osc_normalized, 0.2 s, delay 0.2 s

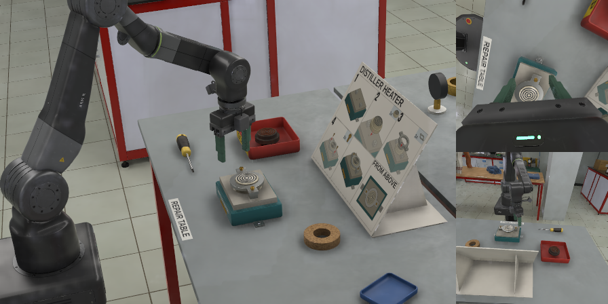R 550 139 127, -3 5 -100, 90 43 0, 70. Base. Camera 161 -1527 1007, 19 87 -46, 96 -25 -7

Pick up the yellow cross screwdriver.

[-0.068, 0.293, 0.002, 0.037, 0.066, 0.550, -0.20, 0.000, 0.000, 0.000]
